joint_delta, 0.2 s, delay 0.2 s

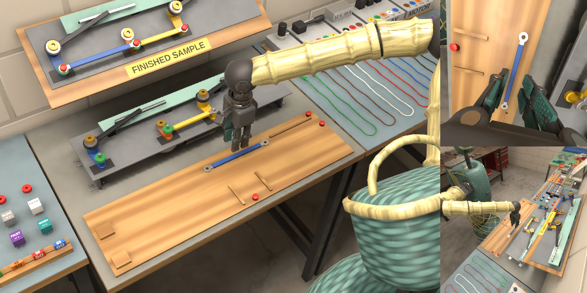R joints 130 45 48 112 -68 -70 -28, 685 -223 86, 1 0 -100, 99 -14 1, 30. Torso joints 540. Camera -16 416 1120, 51 -42 -75, -61 -79 3

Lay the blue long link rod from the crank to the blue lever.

R484506487510473519494500
